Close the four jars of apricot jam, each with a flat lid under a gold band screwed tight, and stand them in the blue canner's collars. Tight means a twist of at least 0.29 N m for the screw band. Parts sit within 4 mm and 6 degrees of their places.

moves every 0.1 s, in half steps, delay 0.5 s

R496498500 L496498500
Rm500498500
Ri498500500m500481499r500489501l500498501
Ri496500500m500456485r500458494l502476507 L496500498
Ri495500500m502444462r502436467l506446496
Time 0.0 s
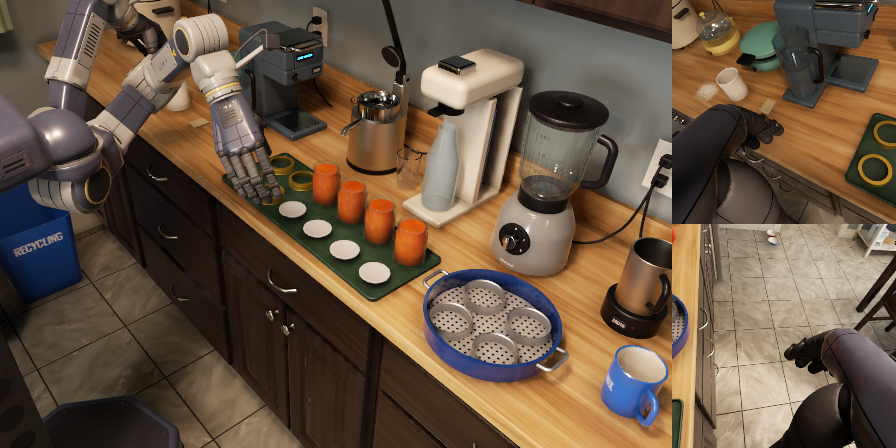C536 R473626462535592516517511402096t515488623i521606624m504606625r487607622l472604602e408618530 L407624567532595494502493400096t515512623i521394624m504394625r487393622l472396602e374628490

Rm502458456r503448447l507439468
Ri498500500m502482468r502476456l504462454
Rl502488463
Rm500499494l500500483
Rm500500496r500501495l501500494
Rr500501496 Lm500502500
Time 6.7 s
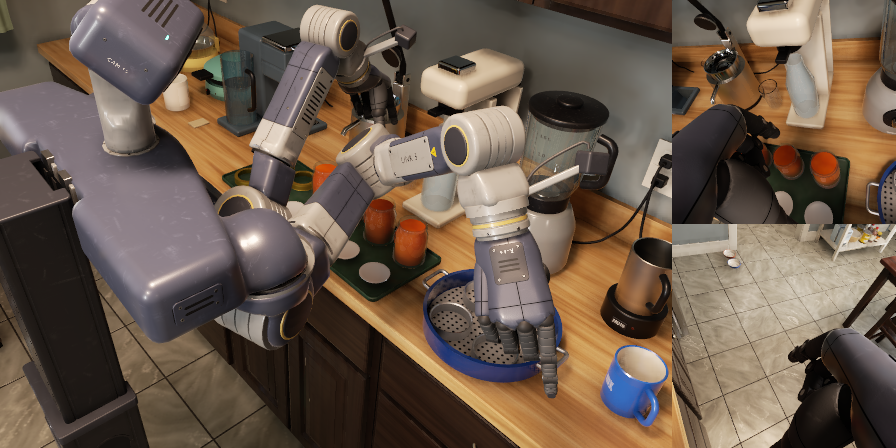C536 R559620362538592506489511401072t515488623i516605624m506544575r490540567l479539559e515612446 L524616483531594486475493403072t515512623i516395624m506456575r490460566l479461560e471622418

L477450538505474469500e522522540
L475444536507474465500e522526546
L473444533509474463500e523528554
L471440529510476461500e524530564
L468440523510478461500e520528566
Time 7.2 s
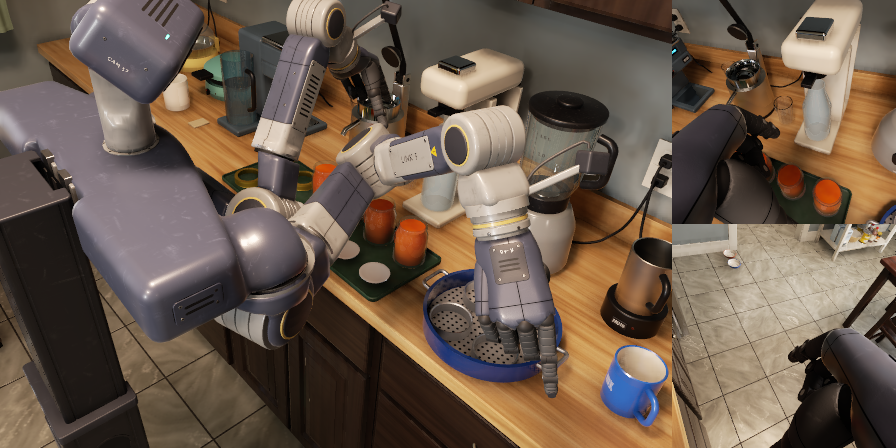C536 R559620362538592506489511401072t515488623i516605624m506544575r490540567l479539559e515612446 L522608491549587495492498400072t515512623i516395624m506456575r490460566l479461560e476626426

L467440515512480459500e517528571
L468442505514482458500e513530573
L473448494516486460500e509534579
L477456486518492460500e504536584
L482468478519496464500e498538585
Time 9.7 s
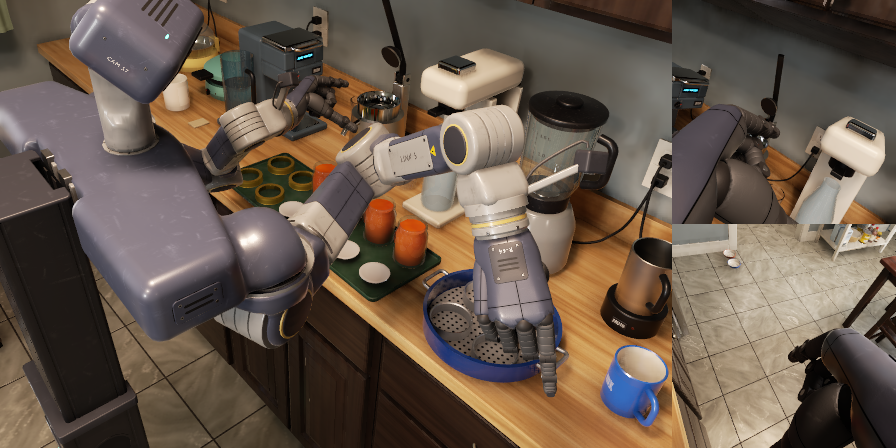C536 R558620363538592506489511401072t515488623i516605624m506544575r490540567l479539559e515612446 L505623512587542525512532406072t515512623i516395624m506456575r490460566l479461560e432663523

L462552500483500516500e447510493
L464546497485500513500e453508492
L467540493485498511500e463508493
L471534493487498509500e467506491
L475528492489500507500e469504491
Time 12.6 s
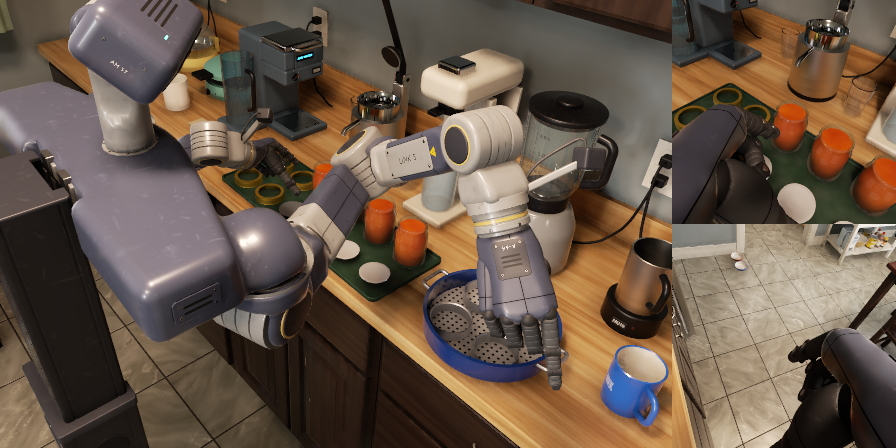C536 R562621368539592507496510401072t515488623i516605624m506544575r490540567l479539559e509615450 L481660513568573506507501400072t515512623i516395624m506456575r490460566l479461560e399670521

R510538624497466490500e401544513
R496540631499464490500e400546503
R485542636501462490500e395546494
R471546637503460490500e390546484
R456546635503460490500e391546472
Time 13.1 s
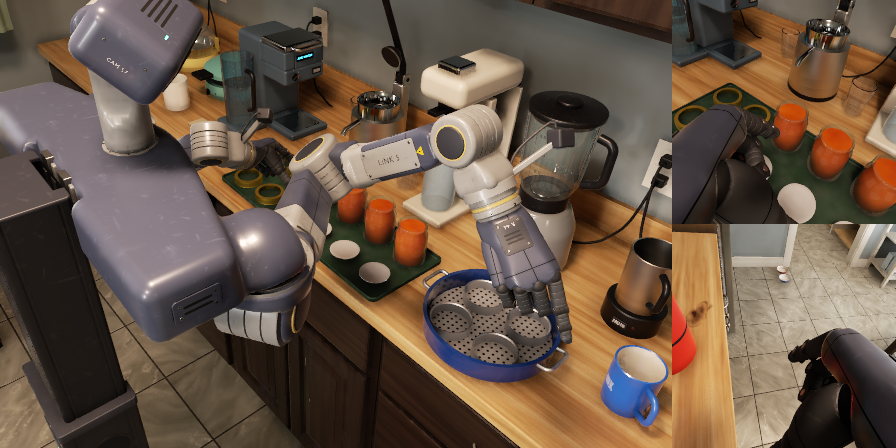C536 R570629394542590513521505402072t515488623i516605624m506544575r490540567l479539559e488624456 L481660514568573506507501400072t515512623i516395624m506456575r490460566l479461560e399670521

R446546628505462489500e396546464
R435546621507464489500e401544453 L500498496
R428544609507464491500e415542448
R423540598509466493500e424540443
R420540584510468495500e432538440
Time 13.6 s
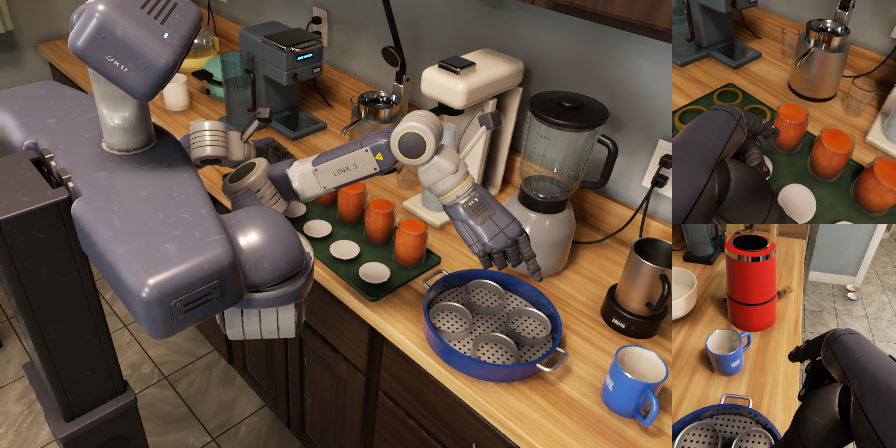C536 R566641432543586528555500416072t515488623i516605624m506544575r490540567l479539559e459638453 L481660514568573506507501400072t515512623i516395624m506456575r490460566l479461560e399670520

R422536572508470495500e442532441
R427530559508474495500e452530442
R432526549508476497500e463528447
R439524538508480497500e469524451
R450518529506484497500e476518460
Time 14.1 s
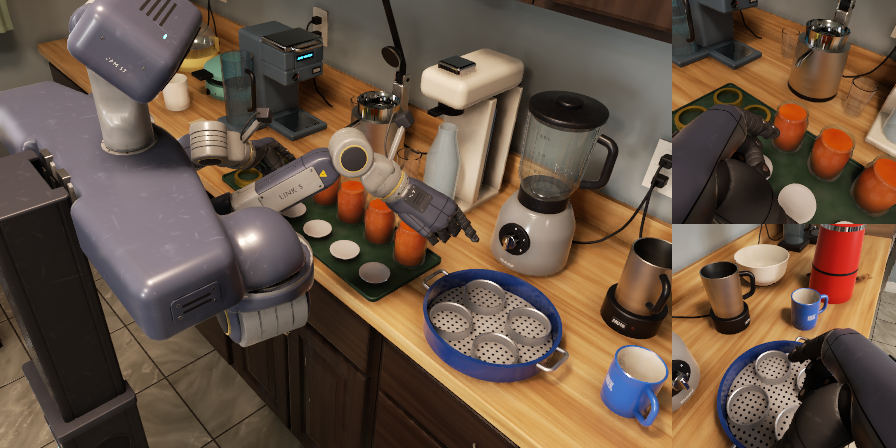C536 R546653465538579548579499439072t515488623i516605624m506544575r490540567l479539559e435650438 L481660514568573506507501400072t515512623i516395624m506456575r490460566l479461560e399670521

R462514520504486500500
R473508511504490500500
R484504503
hold
hold
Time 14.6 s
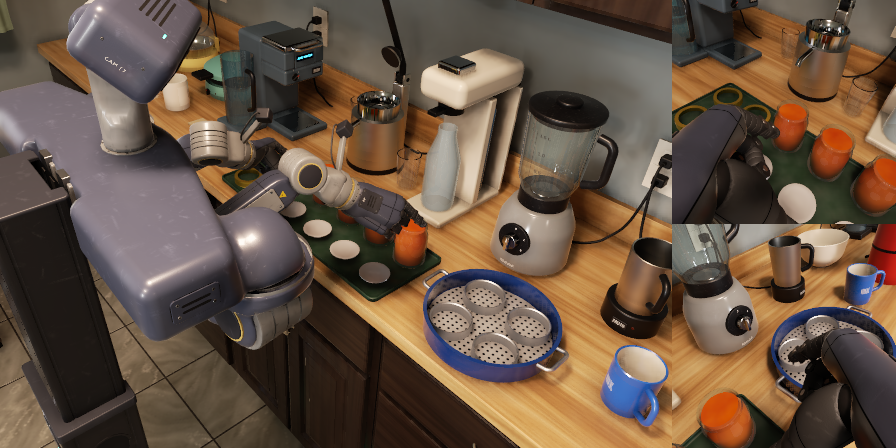C536 R527661480529574560591499458072t515488623i516605624m506544575r490540567l479539559e425657423 L481660514568573506507501400072t515512623i516395624m506456575r490460566l479461560e399670521

hold
hold
hold
R499498494
hold
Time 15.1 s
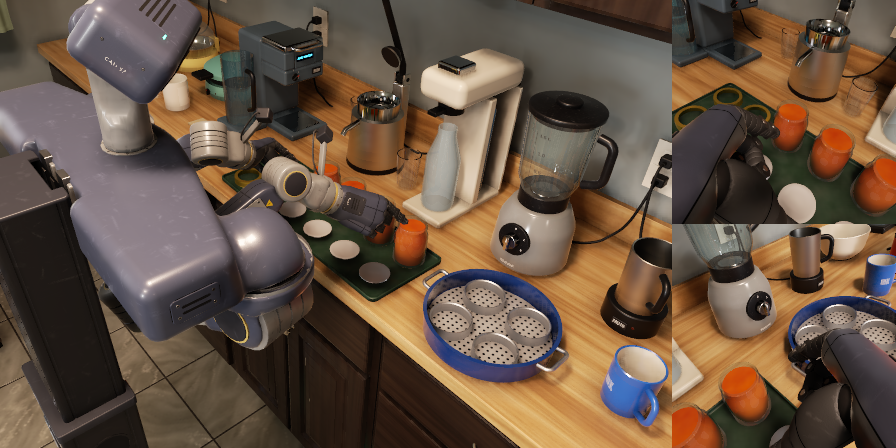C536 R521663483526573563593499463072t515488623i516605624m506544575r490540567l479539559e424659420 L481660514568573506507501400072t515512623i516395624m506456575r490460566l479461560e399670521

R500498496
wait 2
R494514501t500505501i500496501 L502516498t500495501i500504501
R488532505t500512501i500489501 L504538500t500488501i500511501
R483550510t500513503i500487503m500500498r500500498l500500499 L507558505t500487503i500513503m500500499r500500499l500500499e442520463
R479564512t500503500i500496500m500500499r500500499l500500501 L509572509t500497500i500504500r500500499l501500500e434514460
R489574507t500506501i500493501l500501500 L513580511t500494501i500507501e442508465
R500578500t500496499i500503499l500500501e548580453 L519580514t500504499i500497499r500500501l500500501e458504476
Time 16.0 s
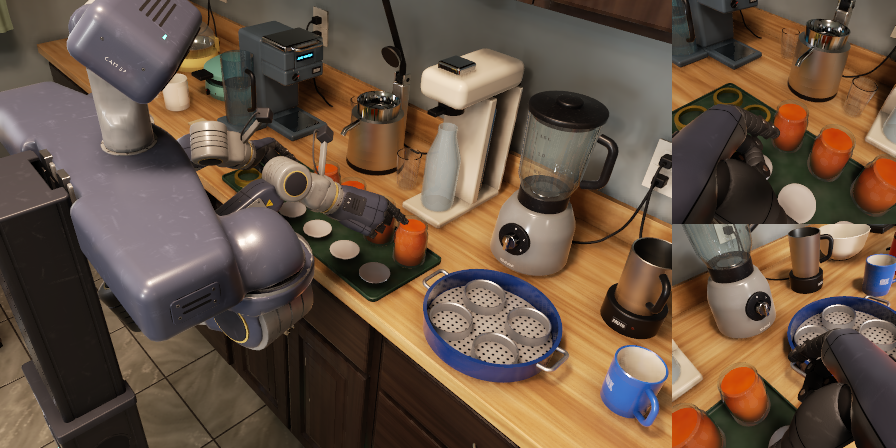C536 R521664483526573563593499463070t515489623i516604624m506544575r490540567l479539559e424660419 L481662514568573505507501400070t515511623i516396624m506456575r490460566l479461560e398671520

R511574489t500503500i500496500e579604444 L524574520t500497500i500504500r500500501e474502484
R522566480t500517500i500483500m500500498r500500498l500500498e583590444 L528568523t500483500i500517500m500500498r500500498l500499498e487502491
R522550480t500499500i500501500m500500501r500500501l501500500e568562455 L524552520t500501500i500499500m500500501r500500499l501500500e496504496
R516534482t500496499r500500501e551540467 L515534515t500504499
R507516489l500500501e528520481 L507518509r500500501l500500501
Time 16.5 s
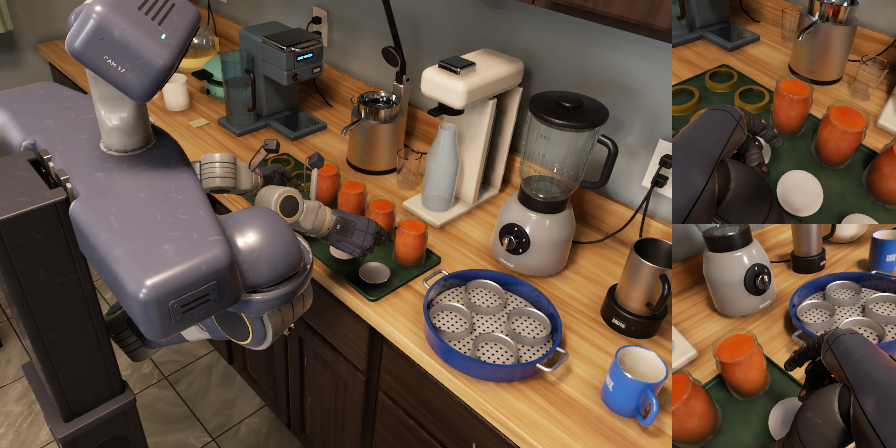C536 R518682486526573563593499463053t515500625i516592626m506544574r490540566l479539559e429673409 L484682517568573506507501400053t515500625i516408626m506456574r490460566l479461559e384674511

hold
hold
hold
hold
hold
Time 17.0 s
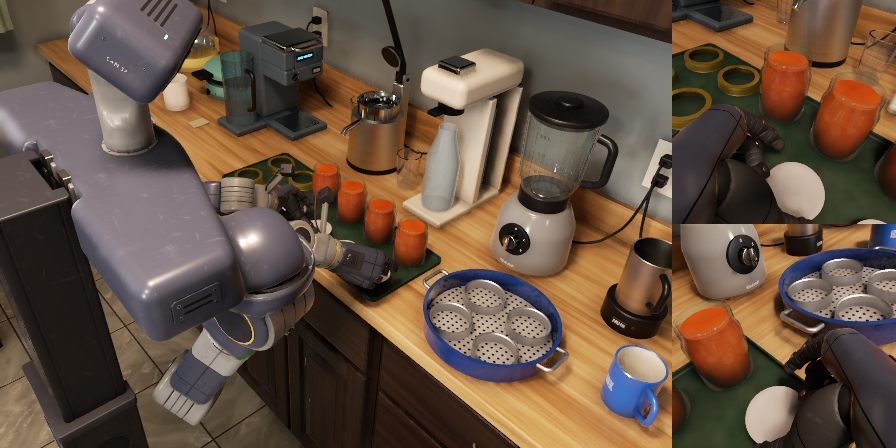C536 R523695482526573563593499463053t515500625i515593626m506544574r490540566l479539560e445689398 L490695522568573506507501400053t515500625i515407626m506456575r490460566l479461559e383675509

L502498496
R500500496
hold
hold
hold
R500498498e516510497
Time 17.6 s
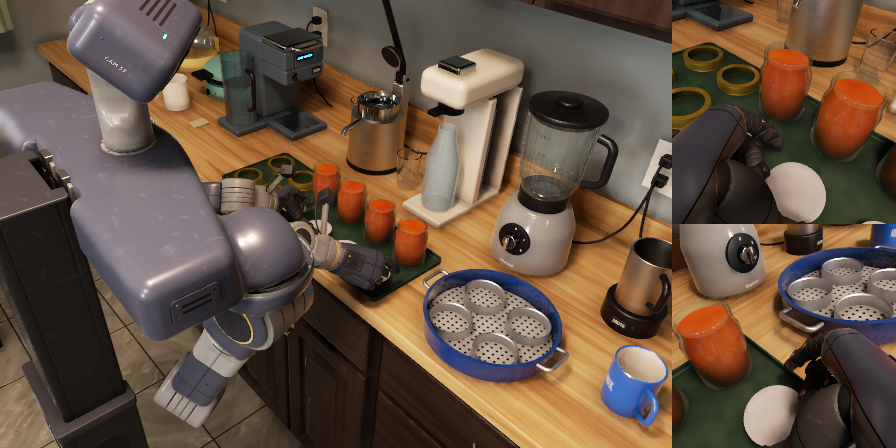C536 R523695482526573563593499463054t515500624i516594626m506544575r490540566l478539560e445689398 L490695522568573506507501400055t515500624i515406626m506456575r490460566l478461559e383675509

Re537520490
Re549522487
Re549520487
Re545516490
Re539512492
Re535510493
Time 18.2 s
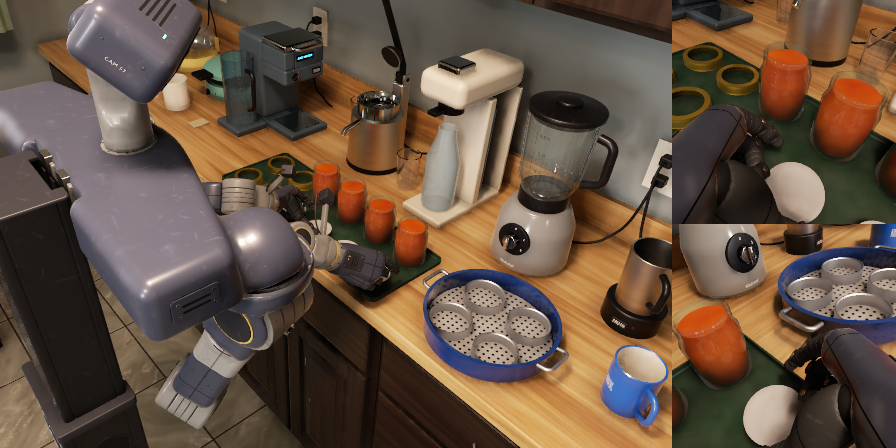C536 R523695482526573563593499463054t515500624i516594626m506544575r490540566l478539560e449691397 L490695522568573506507501400055t515500624i515406626m506456575r490460566l478461559e383676509

hold
R500500498500498500500
hold
hold
R502508498 L504508496
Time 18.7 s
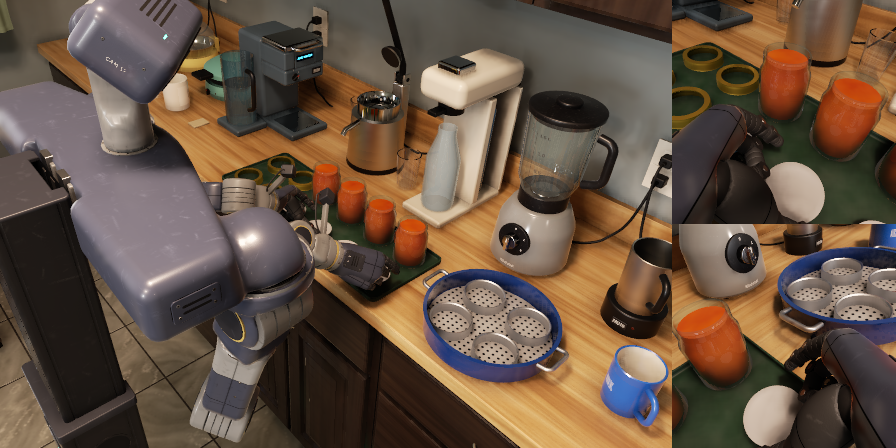C536 R523695482526573563593499463054t515500624i516594626m506544575r490540566l478539560e461695394 L490695522568573506507501400055t515500624i515406626m506456575r490460566l478461559e383675509

R502518502 L506516495
R504522504500502500500 L508522495
R504522504 L508522497
R502518504 L506516497
R502512502 L504510498
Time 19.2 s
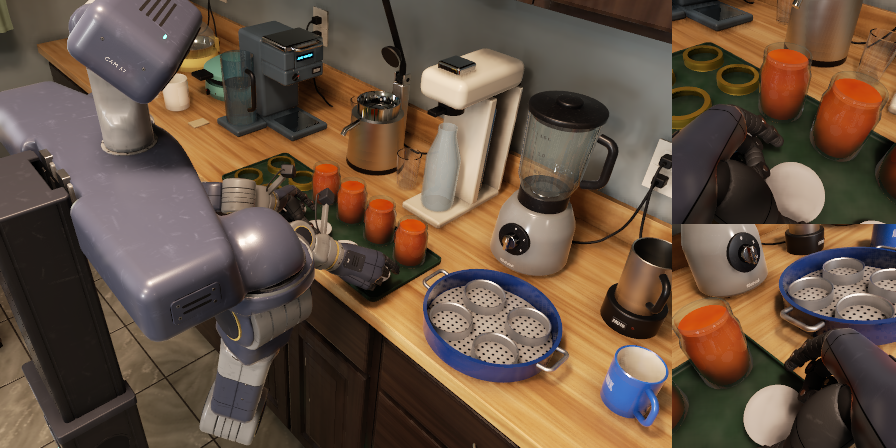C536 R523695482525573563593499464054t515500624i516594626m506544575r490540566l478539560e462696393 L490695522568573506507501400055t515500624i515406626m506456575r490460566l478461559e383676509

R500504500 L502506498
hold
L500498498
hold
hold
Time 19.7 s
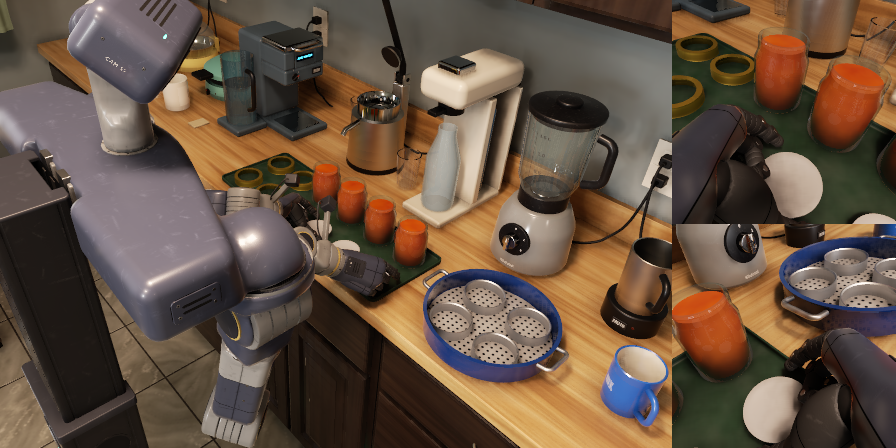C536 R524701484526573563593499463054t515500624i516594626m506544575r490540566l478539560e463696393 L492700522568573506507501400055t515500624i515406626m506456575r490460566l478461559e384677508

hold
Rt500505500i500493499 Lt500495500i500507500
Ri500490499 Li500510500
Rt500505500i500497500 Lt500495500
Rt500505500i500497500 Lt500495500i500503499
Rt500505500 Lt500495500i500501499
Rt500501500i500496500m500500499r500500499l501500499 Lt500498500m500500499
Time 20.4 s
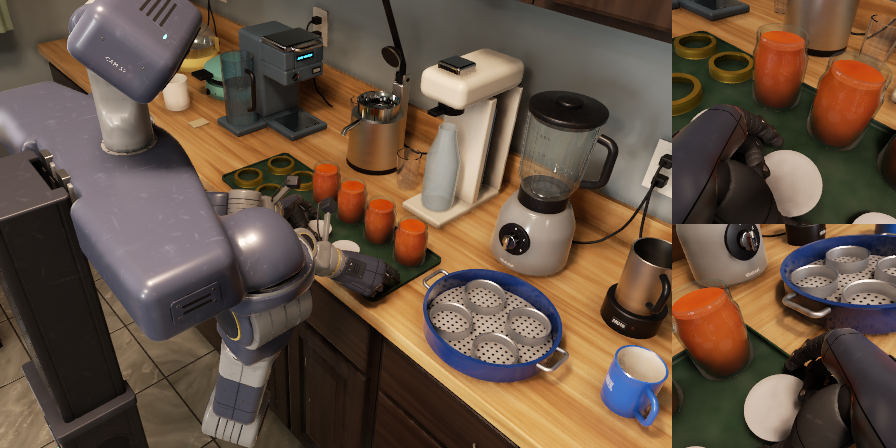C536 R524701484526573563593499463053t515500624i516592626m506544575r490540566l478539560e463696393 L492701522568573506507501400053t515500624i516407626m506456575r490460566l478461559e384677508

Rt500501500i500497500m500500498 Li500502500m500500498r500500499l501500499
Ri500497500r500500498 Lt500498500i500503500
Rl500500499 Lr500500498
Rm500500499 Lm500500499l500500499
R500492498 L500492498
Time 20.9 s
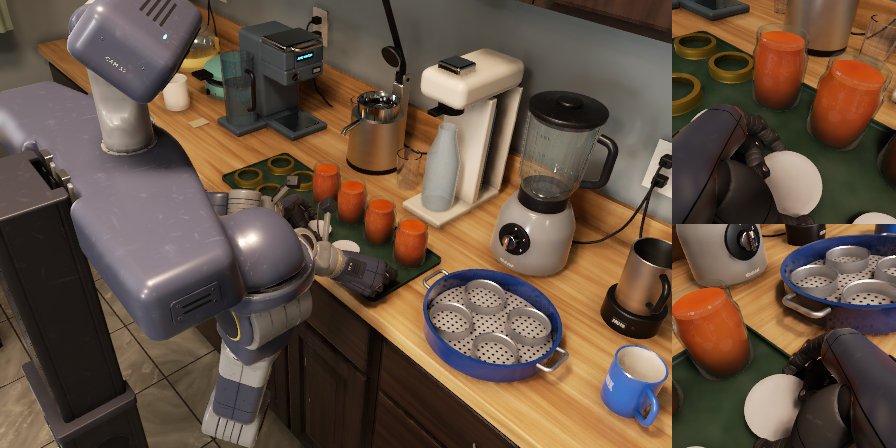C536 R524701484526573563593499463043t515507624i516586625m506544574r490540566l478539559e463696393 L492701522568573506507501400043t515493624i516415625m506456575r490460566l478461559e384677508

R500480496 L500480498
R500464496 L498464498
R500448496 L498446498e511494515
R500432496500498500500 L500430496e522492524
R500416498500496500500 L500416498e533490527
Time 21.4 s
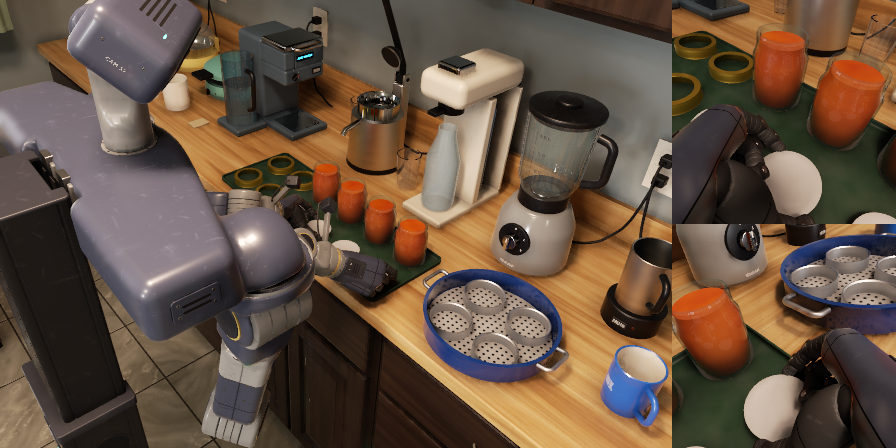C536 R524701484526573563593499463043t515506624i515585625m506544572r490540564l479539558e463696393 L492700522568573506507501400043t515493624i515415625m506456572r490460564l479461558e384677508

R513416505502496500500 L511416505e545488532
R530426519502496500500 L528428519e556480541
R548448536500494500500 L548450536e558474543
R563476550500494500500 L565476548500500498500e554476535
R567496550502494500500 L567494552e546480524
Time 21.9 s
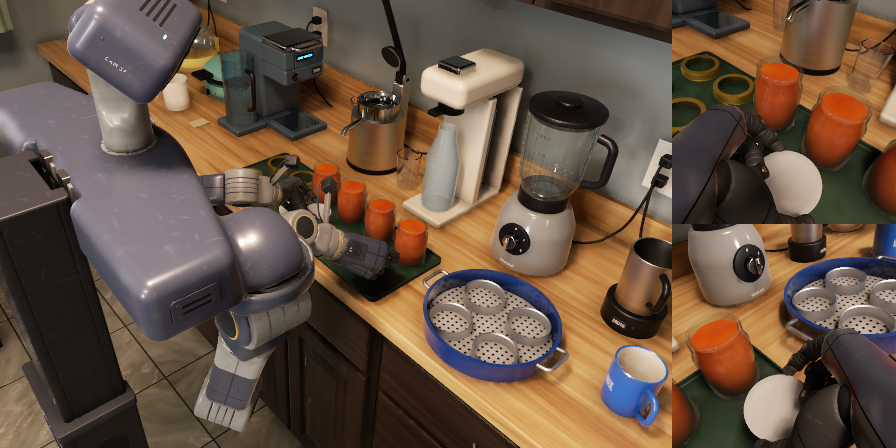C536 R524685484525573563593499465043t515506624i515585625m506544572r490540564l479539558e458693402 L492684522568573506507501400043t515493624i515415625m506456572r490460564l479461558e389676512

R558502545502494500500 L558500545e538482519
R543506532 L541504532
R524512518502498500500 L524512518
R509514507502498500500 L511512507
R502508500 L502506500
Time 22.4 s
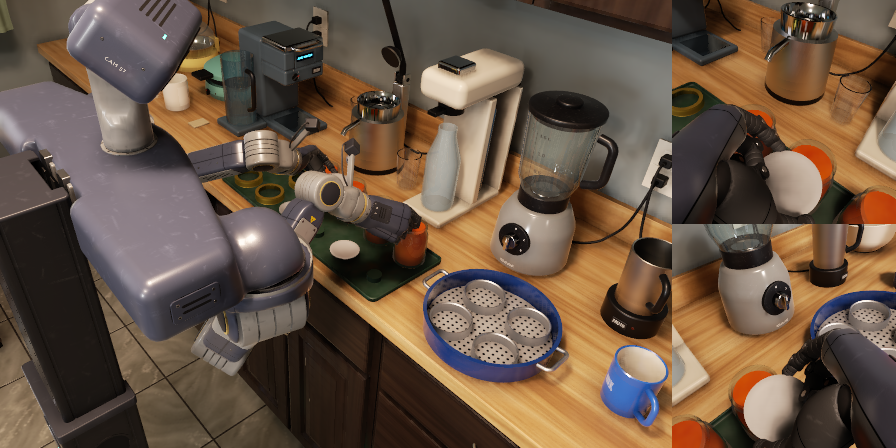C536 R537673495521574564595500469043t515506624i515584625m506544572r490540564l479539558e457683423 L506673533568573505507500400043t515493624i515415625m506456572r490460564l479461558e404669522

hold
hold
hold
R486498497 L488498499
R472498499 L472498499
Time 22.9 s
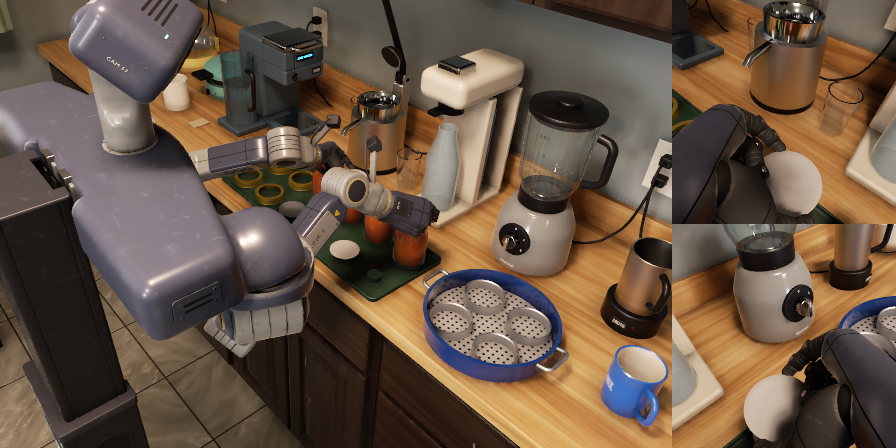C536 R544676500519573565596500472043t515506624i515584625m506544572r490540564l479539558e461681427 L512676539568573505507500400043t515493624i515415625m506456572r490460564l479461558e408668523

R458498502 L458498500
R448498501 L450498501e453506488
R438498502500500498500 L440498502e442504483
R430500503 L432498502e433506476
R422500505 L426498501
R420498506 L422498501500500502500
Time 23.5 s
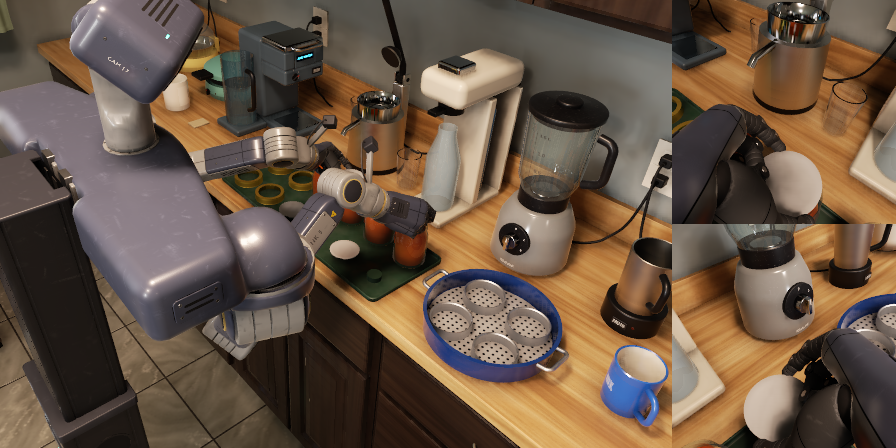C536 R540676500519573566596500472043t515506624i515584625m506544572r490540564l479539558e459682424 L508676539568573505507500400043t515493624i515415625m506456572r490460564l479461558e403670521

R428498503 L430496503
R440502502 L442500501e440496463
R460512502 L462510500e455498468
R478518500 L478518498
R490520499 L492520499
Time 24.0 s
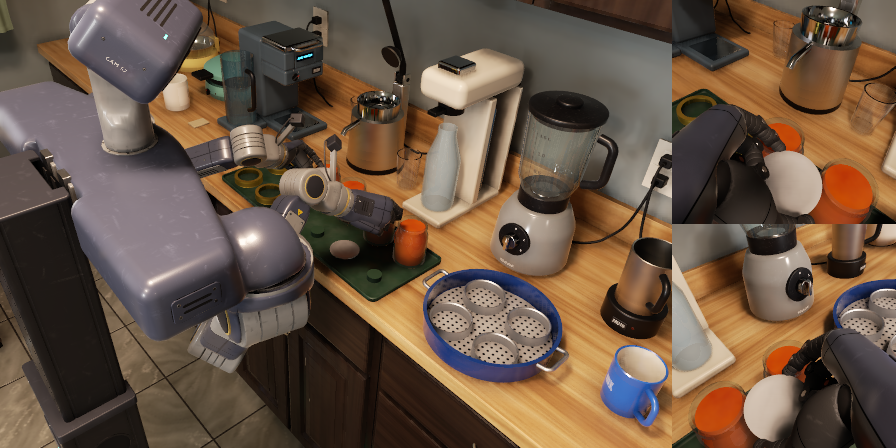C536 R521676502520573565596499472043t515506624i515584625m506544572r490540564l479539558e452684418 L490676540568573506508500400043t515493624i515415625m506456572r490460564l479461558e384672513

R498518498 L498516498
L500510498
hold
hold
hold
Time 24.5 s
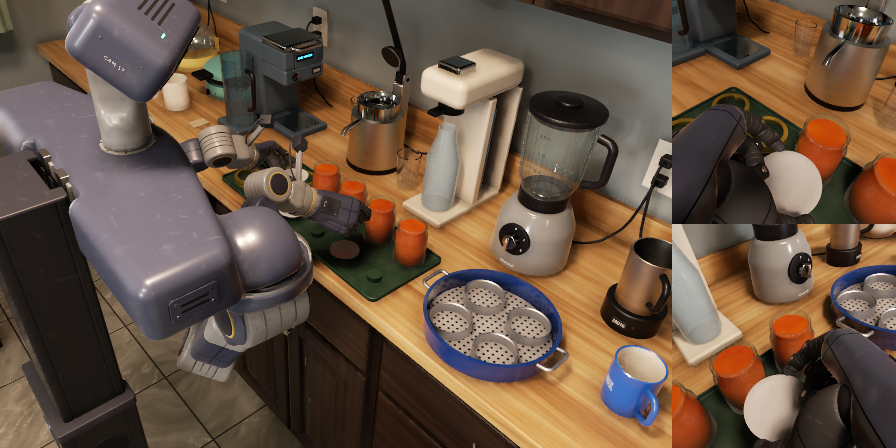C536 R509679503520573565596499471043t515506624i515584625m506544572r490540564l479539558e451685414 L478678541568573505507501400043t515493624i515415625m506456572r490460564l479461558e373673504

R500500496
R502498496 L502496496
R512490495 L510490495
R526482496 L524482496
R546474494 L544474494
R566472492 L564472492e570486560
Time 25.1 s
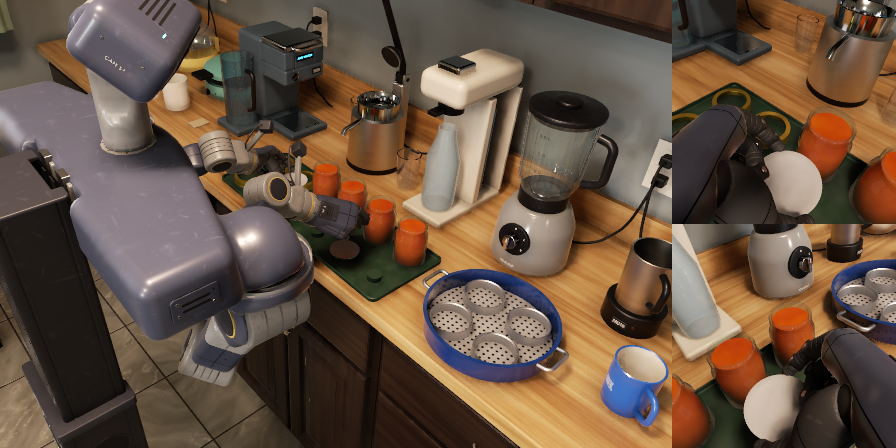C536 R509681503520573565596499472043t515506624i515584625m506544572r490540564l479539558e451686413 L478680541568573505507500400043t515493624i515415625m506456572r490460564l479461558e373674503

R583482490 L583482490e586484562
R595496489 L594496491e595488549
R593502487 L589502490502500500500e590490536
R579502489 L577502489e576490523
R557502491 L557502491e556492515
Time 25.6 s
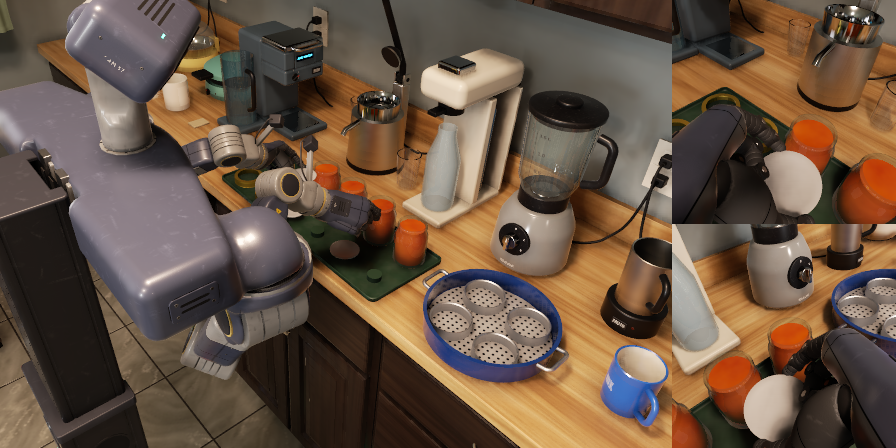C536 R518676502520573565596499472043t515506624i515584625m506544572r490540564l479539558e453684418 L487675540568573505507500400043t515493624i515415625m506456572r490460564l479461558e384672513

R537500492 L538500494
R518500494 L518498496
hold
hold
R500498496
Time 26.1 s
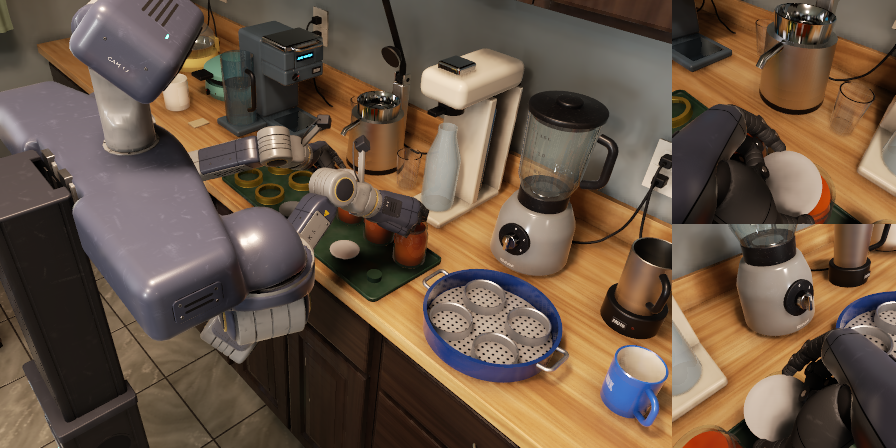C536 R541676500519573565596500472043t515506624i515584625m506544572r490540564l479539558e460682425 L510676539567574506507501400043t515493624i515415625m506456572r490460564l479461558e406669522

R502500498 L500502496
R502510498 L500510496
R502518498 L500518498
R502518496 L500518498
R500514496 L500516498
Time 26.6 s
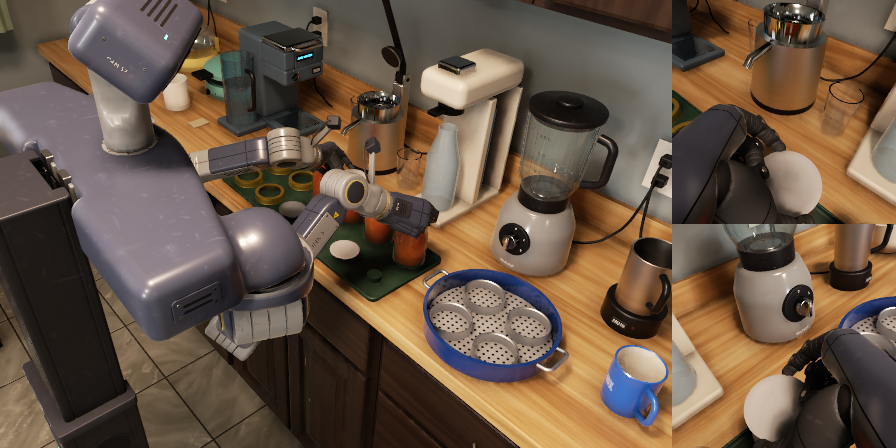C536 R543676500520573565596499472043t515506624i515584625m506544572r490540564l479539558e461682426 L512676539568573506507501400043t515493624i515415625m506456572r490460564l479461558e409669523

hold
R500502498 L500500498498500500500
hold
hold
Lt500499500i500501500
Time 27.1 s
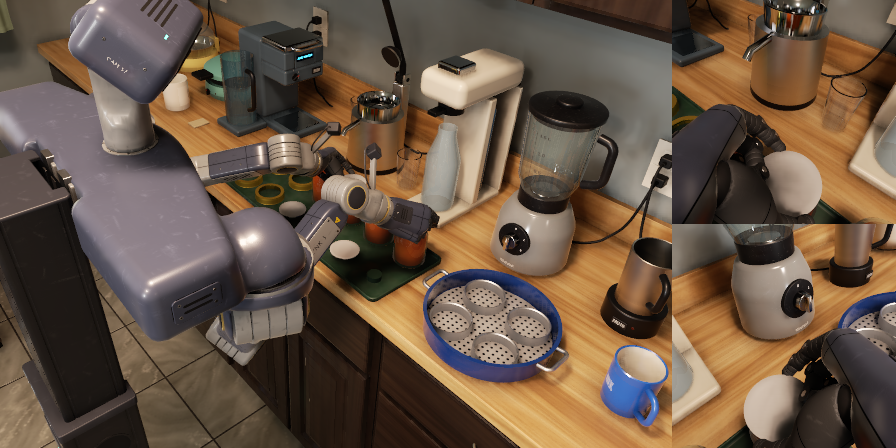C536 R544680500520573565596499472043t515506624i515584625m506544572r490540564l479539558e462683424 L512680539568573506507501400043t515493624i515415625m506456572r490460564l479461558e407671521

Rt500501500i500499500
Rt500499500i500501500 Lt500501500i500499500
Rt500498500i500502500 Lt500502500i500498500
Rt500496500i500504500 Lt500504500i500496500
Rt500495500i500505500 Lt500505500i500495500
Rt500495500i500508500m500500501r500500501l500500501 Lt500506500i500492500m500500501r500500501l500500501
Rm500500502 Lt500504500
Lm500500502r500500502
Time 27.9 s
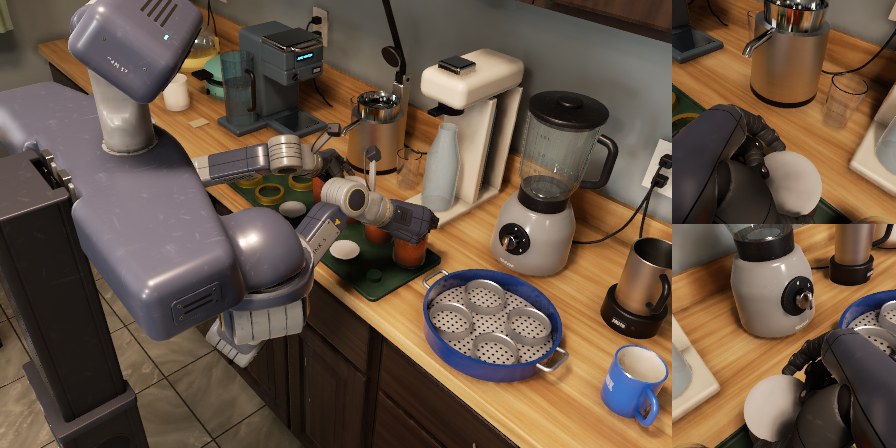C536 R544680500520573565596499472045t515505624i515586625m506544572r490540564l479539558e462684424 L512680539568573505507500400045t515495624i515414625m506456572r490460564l479461558e407671521

Rr500500501 Ll500500501
R500496496 L498498496
R497488492l501500501 L496488496
R493478489 L489476495502500502500
R475472488 L472470497500500504500e485484511
R455472492 L450472501500500504500e467486507
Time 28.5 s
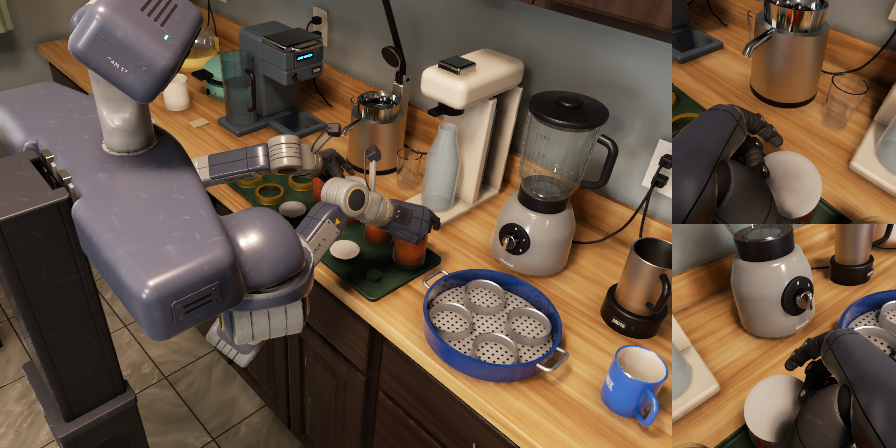C536 R544680500520573565596499472054t515500624i515594625m506544574r490540565l478539559e462684424 L512680539568573505507500400055t515501624i515406625m506456574r490460566l478461559e407671521

R430482499 L428482503501500506500e443498493
R410494504 L412494504501500508500e426504481
R404502507 L406502505499500508500e415508470
R408512507 L408512505499500508500e414510460
R424538503 L426538503501500508500e421516447
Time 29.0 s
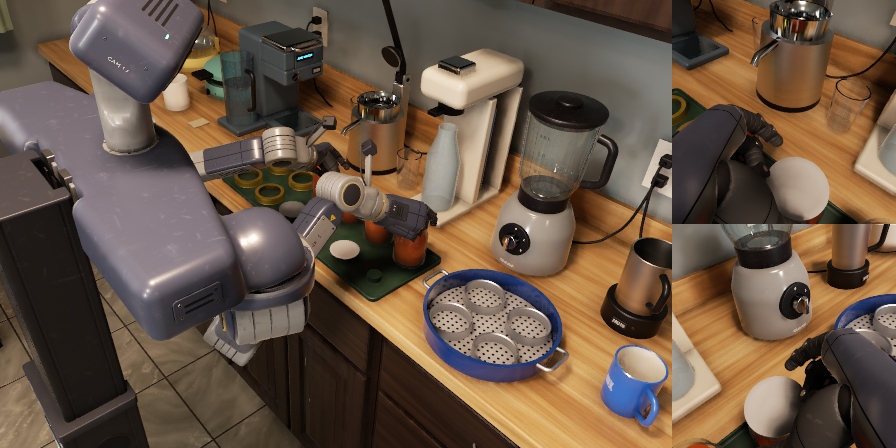C536 R539675498520573565596499472055t515500624i515594625m506544574r490540566l479539560e459683423 L506675539566575505507501400055t515501624i515405625m506456574r490460566l478461559e403669522

R442562501 L444562501501500508500e434520440
R462570500 L464568499499500506500e451518446
R476566498 L478564500499500506500e466514461
R486552497498500502500 L484550500e479508472
R490534497 L488532499
